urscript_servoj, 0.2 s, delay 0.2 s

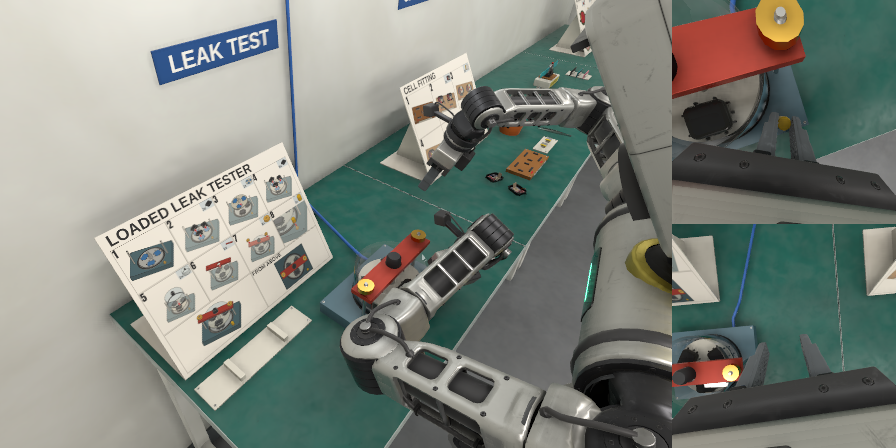R joints 103 73 -91 124 -101 88 51, 424 -309 201, 37 -9 -92, -3 -100 9, 44. L joints 67 -8 -89 102 -134 90 68, 318 -171 64, 33 -26 -91, -62 -78 0, 17. Torso joints 376. Base. Camera 208 467 708, 39 -66 -64, -86 -52 1
servoj([1.8036, 1.2739, -1.5926, 2.1650, -1.7607, 1.5310, 0.8950]) # right
rq_move(153) # right
servoj([1.1729, -0.1380, -1.5453, 1.7742, -2.3430, 1.5622, 1.1807]) # left
rq_move(216) # left
set_torso([0.376])
set_base([0.000, 0.000, 0.0000])

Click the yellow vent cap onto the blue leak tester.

servoj([1.8023, 1.2744, -1.5933, 2.1616, -1.7607, 1.5287, 0.8917]) # right
servoj([1.1486, -0.1336, -1.5771, 1.7511, -2.3721, 1.5263, 1.1782]) # left
rq_move(255) # left
